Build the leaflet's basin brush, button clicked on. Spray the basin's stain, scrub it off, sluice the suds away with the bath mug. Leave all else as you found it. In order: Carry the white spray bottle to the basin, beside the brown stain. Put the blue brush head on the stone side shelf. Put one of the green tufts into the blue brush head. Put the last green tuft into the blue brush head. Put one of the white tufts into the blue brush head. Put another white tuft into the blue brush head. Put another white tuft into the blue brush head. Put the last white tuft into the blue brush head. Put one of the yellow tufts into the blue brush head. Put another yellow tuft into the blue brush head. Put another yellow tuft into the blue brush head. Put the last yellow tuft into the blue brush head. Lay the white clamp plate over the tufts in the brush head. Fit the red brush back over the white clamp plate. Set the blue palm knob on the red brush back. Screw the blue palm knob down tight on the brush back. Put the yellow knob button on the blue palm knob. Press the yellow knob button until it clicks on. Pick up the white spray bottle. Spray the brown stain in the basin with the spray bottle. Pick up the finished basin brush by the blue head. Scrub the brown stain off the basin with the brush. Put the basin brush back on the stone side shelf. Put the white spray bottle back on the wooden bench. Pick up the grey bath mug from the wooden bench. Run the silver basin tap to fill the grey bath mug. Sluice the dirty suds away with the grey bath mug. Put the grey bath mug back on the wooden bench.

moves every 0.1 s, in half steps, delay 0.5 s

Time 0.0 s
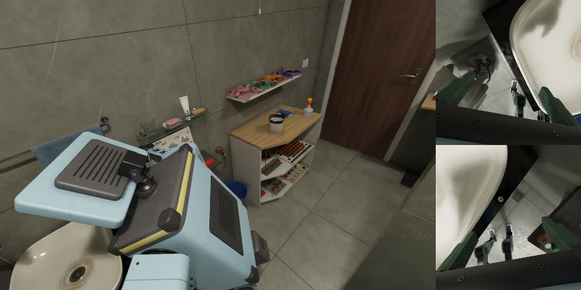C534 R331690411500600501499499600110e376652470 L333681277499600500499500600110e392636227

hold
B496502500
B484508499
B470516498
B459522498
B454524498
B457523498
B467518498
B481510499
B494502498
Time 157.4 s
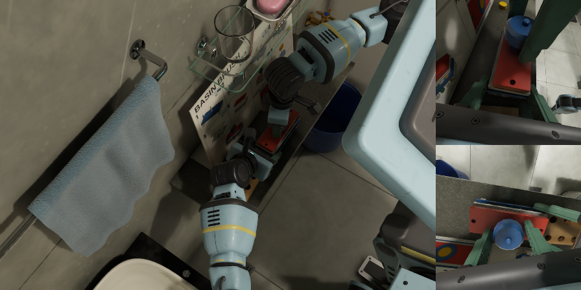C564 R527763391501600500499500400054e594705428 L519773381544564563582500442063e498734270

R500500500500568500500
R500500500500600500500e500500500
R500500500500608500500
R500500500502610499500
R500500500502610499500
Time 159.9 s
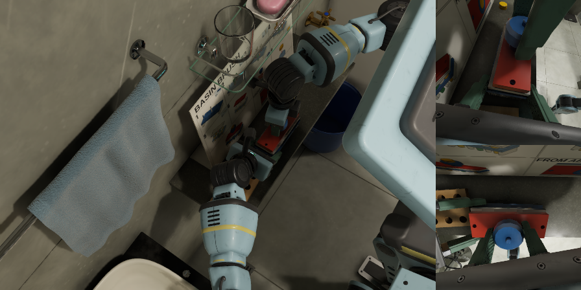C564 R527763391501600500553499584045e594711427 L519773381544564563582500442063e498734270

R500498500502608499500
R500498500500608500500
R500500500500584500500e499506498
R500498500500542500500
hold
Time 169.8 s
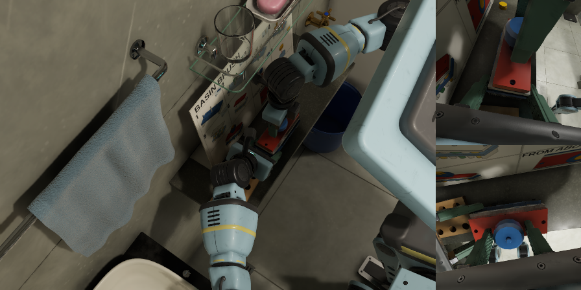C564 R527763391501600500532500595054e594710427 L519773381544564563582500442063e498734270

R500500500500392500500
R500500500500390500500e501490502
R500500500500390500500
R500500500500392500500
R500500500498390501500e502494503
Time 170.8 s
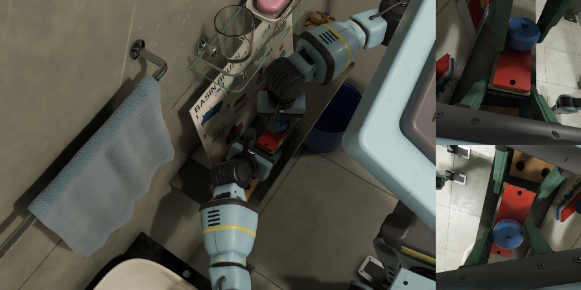C564 R527763391501600500401501486054e594706428 L519773381544564563582500442063e498734270

R500500500498390501500
R500500500498390501500e501492502
R500500500501416502488
R499500498501460502500
R500500500500490500500
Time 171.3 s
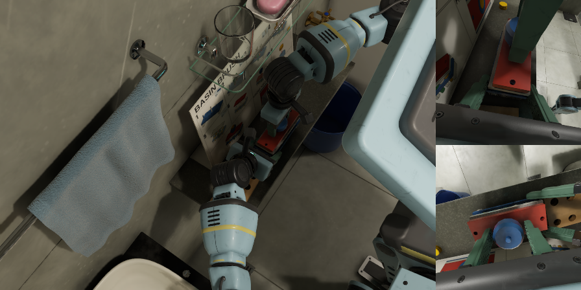C564 R527763391501600499459500409054e594705428 L519773381544564563582500442063e498734270

hold
R500500500500524500500
R500500500500568500500
R500500500500598500500
R500500500500608500500e500500500
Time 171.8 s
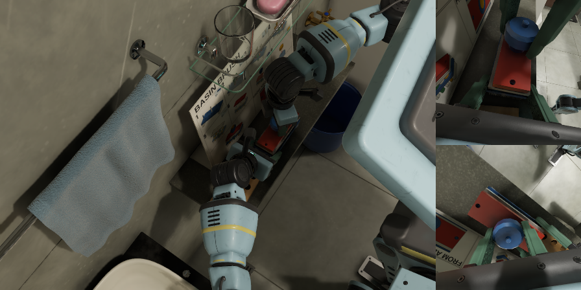C564 R527763391501600500527499404045e594704428 L519773381544564563582500442063e498734270

R500500500499610498500
R500500500499608498500
R500500500500610500500
R500500500500610500500e500502500
R500500500500610500500
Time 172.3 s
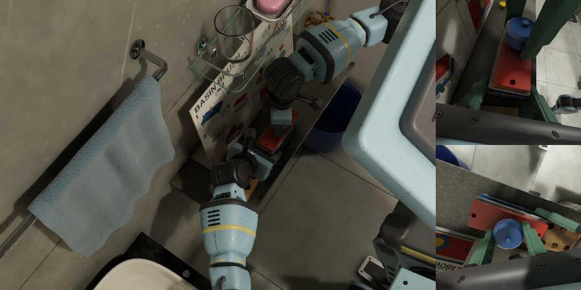C564 R527763391500600500476500403045e594705428 L519773381544564563582500442063e498734269

R500500500500610500500
R500500500500608500500e500504500
R500500500500610500500
R500500500499610498500
R500500500499610498500e499504498
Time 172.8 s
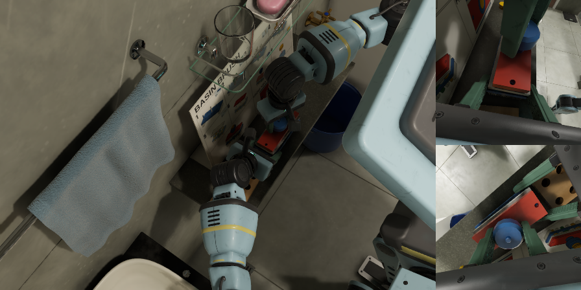C564 R527763391500600499405500470045e594706428 L519773381544564563582500442063e498734270

R500500500502610499500
R500500500502610499500
R500500500500610500500
R500500500500610500500e499504498
R500500500500610500500
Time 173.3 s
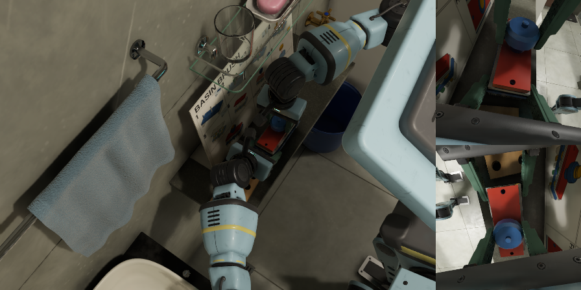C564 R527763391500600500424501565045e594708428 L519773381544564563582500442063e498734270

R500500500500610500500
R500500500500610500500e499508498
R500500500500608500500
R500500500500608500500
R500500500500610500500e502506499
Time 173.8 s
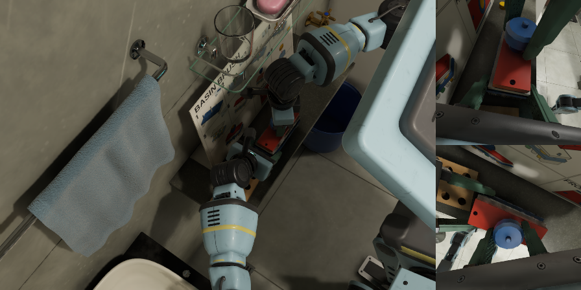C564 R527763391501600501515499599045e594710427 L519773381544564563582500442063e498734270

R500500500500610500500
R500500500500610500500
R500500500500594500500
R500498500500566500500
R500498500500544500500e501498502
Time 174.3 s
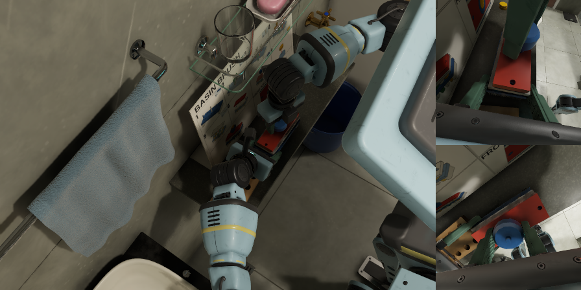C564 R527763391501600500592499539045e594712427 L519773381544564563582500442063e498734270

R500500500500486500500
hold
hold
hold
hold
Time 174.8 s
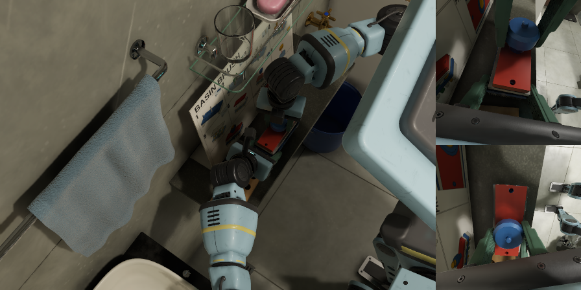C564 R527763391501600500592499461045e594714426 L519773381545564562581500442063e498734270

R500500500500498500513 L500500500500502500521
hold
hold
R500500500
R500488500501498502500 L495494494
R501456502507498509500 L484476477
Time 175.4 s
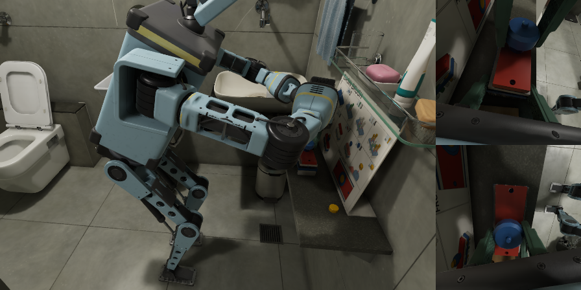C535 R580634439499600500402499480044e539585375 L583644452492564424401500510064e546606559

R502436488495490481483 L505460548500496500500
R507448467488474475500 L505450560500486500500
R514470445484460474500 L504448564500474500500
R515486427482454476500 L501454561500462500500
R513496413481452481500 L500460557500456500500
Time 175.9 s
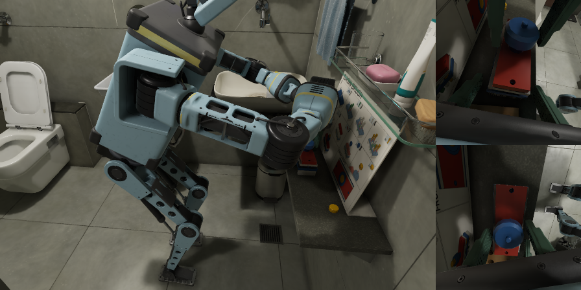C535 R581632439501600500402501478058e539583374 L583643453492564424401500511084e546605561

R512506401480450487500 L500460555500454500500e467464562
R511516397481452495500 L499462551500456500500
R510526393482454501500e443496432 L499468545500462500500
R507538396485456506500e447498441 L499478533500472502500
R507546400490458514500e453506454 L500488516500486502500
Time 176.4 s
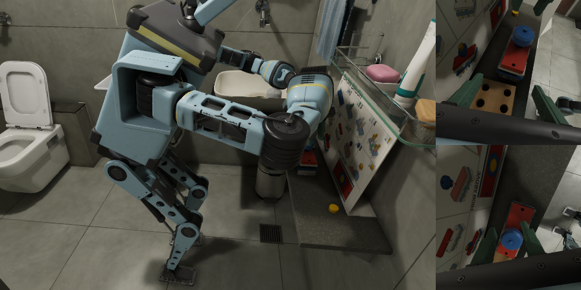C535 R583622425524597492416517449041e533577361 L584631469509564424401500488084e539597580

R507554410492462517500e460508465
R505554424496468517500
R502546445498476516500
R500524474
hold
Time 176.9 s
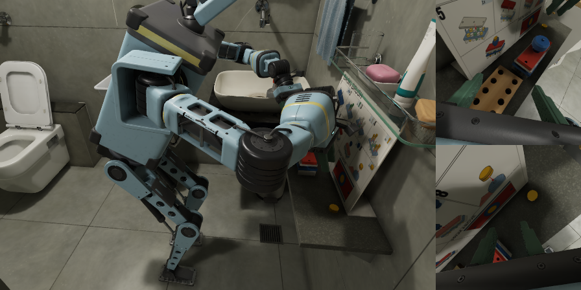C535 R585629398529595489446507416041e519577344 L583623481534564431410500456084e533592589

hold
hold
R506526499
R510552497
R508560497
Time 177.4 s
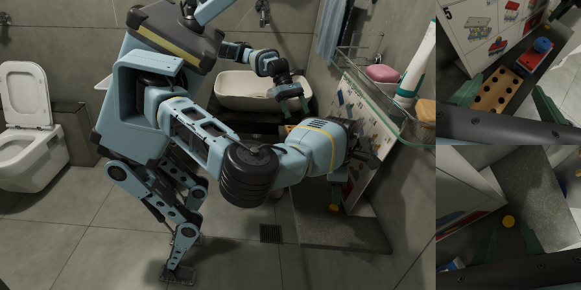C535 R586640383519598493465500406041e515579341 L583622481534564431410500456084e533592589

R506546499
R502526502
hold
hold
R500498500500500498460
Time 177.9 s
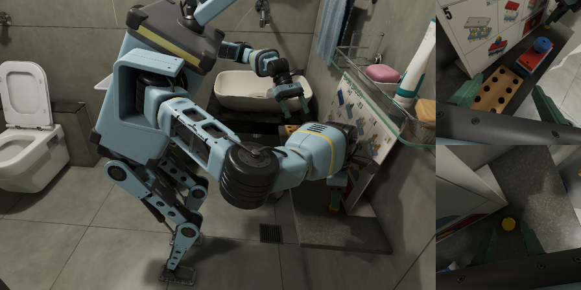C535 R587647383519598493464500407041e516583343 L583622481534564431410500456084e533592589

hold
hold
hold
hold
hold
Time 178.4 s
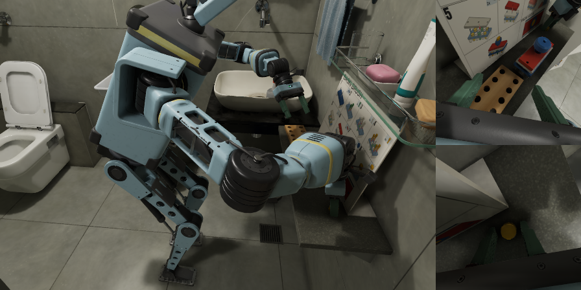C535 R588651383519598493464500407041e516584343 L583622481534564431410500456084e533592589

R499472508498500502500
R499446520497498505500e515474508
R497438549497494507500e529470520
R493444572497492509500e539472531
R490444584497494507500e542478538
R488444585e540480540
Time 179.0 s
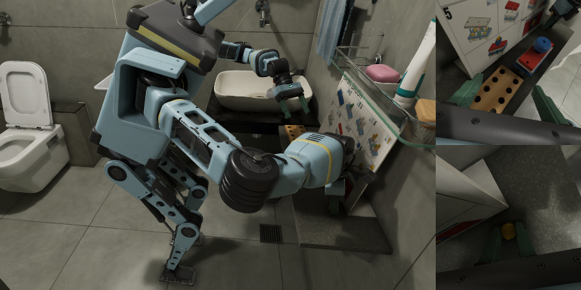C535 R588651383520598492464500407025e516584343 L583622481534564431410500456084e533592589

R487446587
R483452588500502500500
R483456591502504500500
R485464591502504498500
R486474593503504495500e537486557
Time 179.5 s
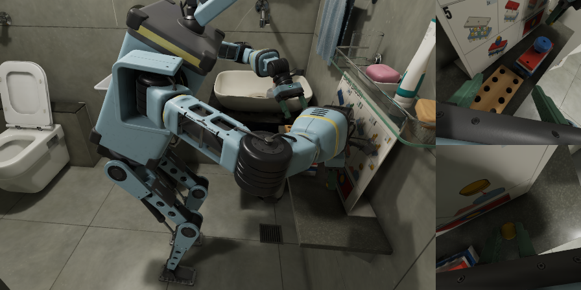C535 R586635399515598490469496405025e525577351 L584622481534564431410500456084e533592589

R484482595503504495500e533488556
R487498577503504495500
R492510554
R496512527
hold
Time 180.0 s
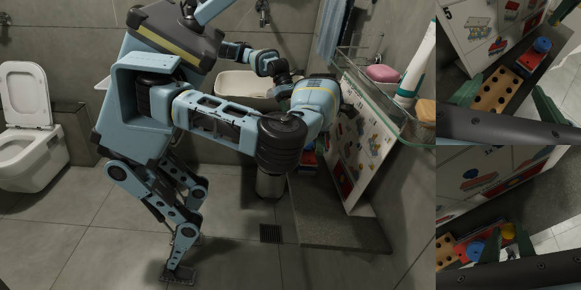C535 R582623423516598491466497406025e535573364 L583622481534564431410500456084e533592589

hold
hold
R502500500
R504500499
R504502499
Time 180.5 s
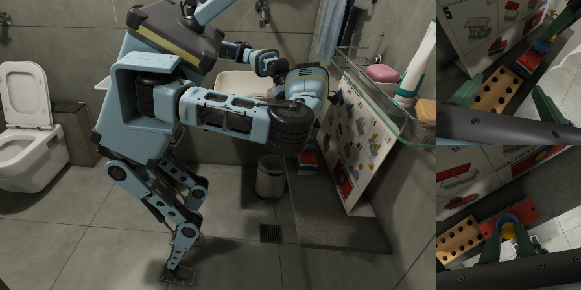C535 R580623439519598492464499407025e539573373 L584622481534564431410500456084e533592589

R502508500
R500512500
R500512500
R502510500
R502510500
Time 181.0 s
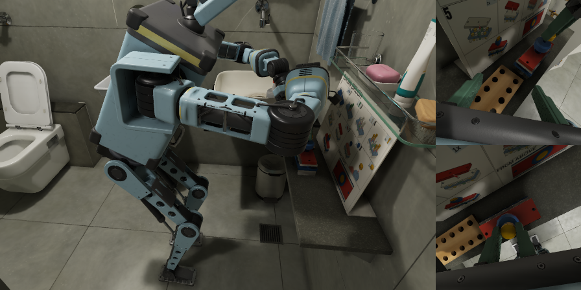C535 R581623438519598492464499407025e539574373 L583622481534564431410500456084e533592589

R502514500500502500500
R502520500
R500524500
R502530500
R502534500
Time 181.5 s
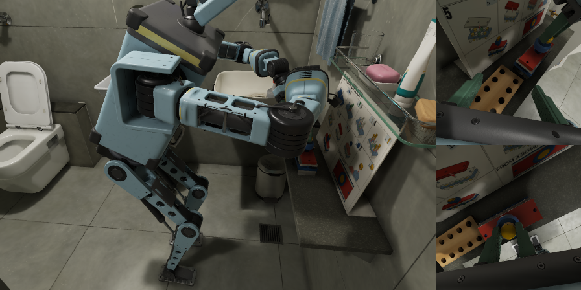C535 R581625438519598492464500407025e539575373 L583622481534564431410500456084e533592589

R502538500
R502540500
R500532498
R500534498
L504502499
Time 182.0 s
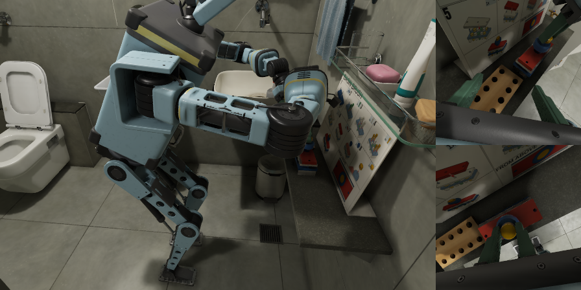C535 R581626438520598492463500407025e539575373 L583622481534564431410500456084e533592589

R504502499500500500500 L504502499
R502502498
hold
hold
hold
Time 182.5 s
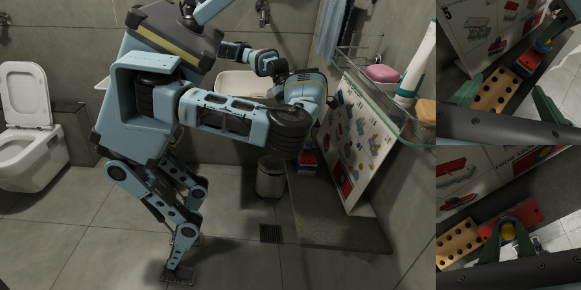C535 R581627439519598492464500407025e539576373 L583622481534564431410500456084e533592589

hold
R500504498500500502500
R498508498
R498512498
R498516498
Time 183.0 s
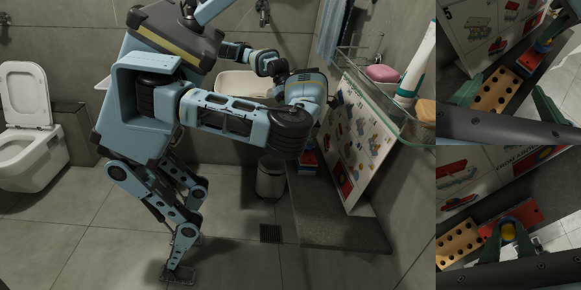C535 R581627439520598492464500407025e539576373 L583622481534564431410500456084e533592589

R498520498
R498522498
R502502500500500500500
R500500498500500502500
R500502498
hold
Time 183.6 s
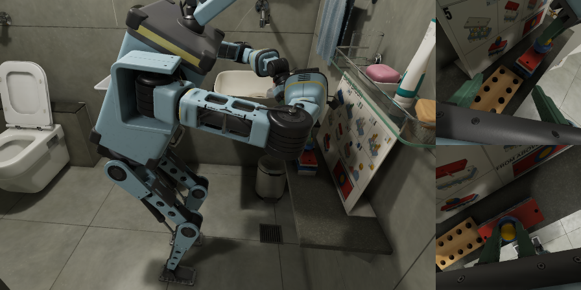C535 R581627439520598492464500407025e539576373 L583622481534564431410500456084e533592589

hold
hold
R498502498498500502510
hold
hold
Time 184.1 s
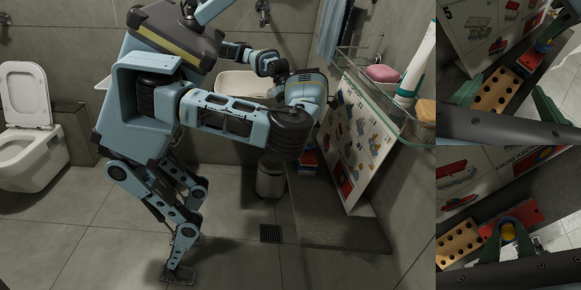C535 R581627439520598493464500407025e539577373 L584622481534564431410500456084e533592589

hold
R502498500
R506486499
R510472497
R508478497
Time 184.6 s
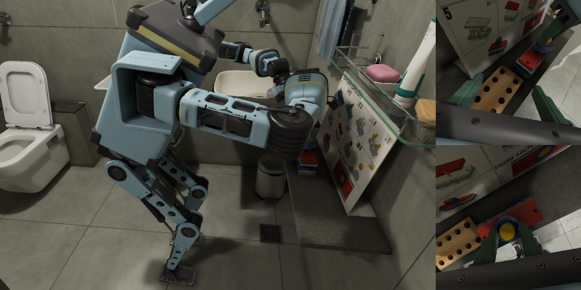C535 R581627438519598492464499407035e539577373 L584622481534564431410500456084e533592589

R504492497
hold
R500498500500500500465
hold
R500500500
hold
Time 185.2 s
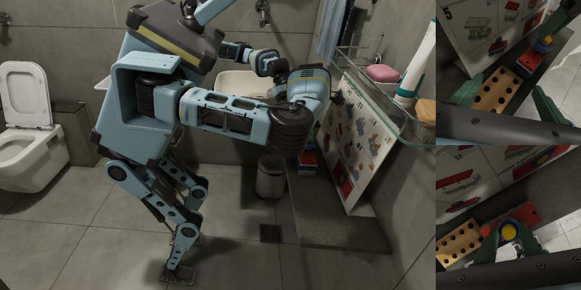C535 R582623438519598492464499407035e540575373 L583622481534564431410500456084e533592589

hold
hold
R500502500
R500506500
R500510500
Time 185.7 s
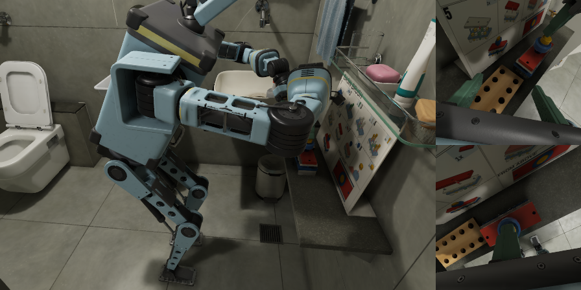C535 R582623438519598492464499407000e540575373 L584622481534564431410500456084e533592589

R500510500
R500512500
R500516500
R500518500
R500522500
R500526500
